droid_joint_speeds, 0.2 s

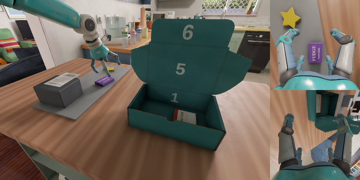R joints 52 44 -25 72 96 -91 -17, 550 -234 1063, 1 67 -75, 72 51 47, 126, tips 0 -73 123, 73 0 123, 0 73 123, -73 0 123. L joints 74 47 -94 50 -77 42 -42, 668 363 921, 41 -10 -91, 47 -83 31, 102, tips 0 58 123, 58 0 124, 0 -58 123, -58 0 123. Torso joints 531. Base. Head 20 31. Camera 161 31 1147, 80 29 -52, 34 -94 0

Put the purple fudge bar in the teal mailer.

[0.01, -0.01, 0.00, -0.02, 0.00, 0.00, -0.01, 0.00, 0.000, 0.000, 0.000, 0.000, 0.000, 0.000, 0.000, 0.000, 0.000, 0.000, 0.000, 0.000, -0.27, -0.35, 0.09, -0.50, 0.07, -0.13, -0.28, 0.18, 0.000, 0.000, 0.000, 0.000, 0.000, 0.000, 0.000, 0.000, 0.000, 0.000, 0.000, 0.000, 0.000, 0.000, 0.000, 0.00, 0.00, 0.00]
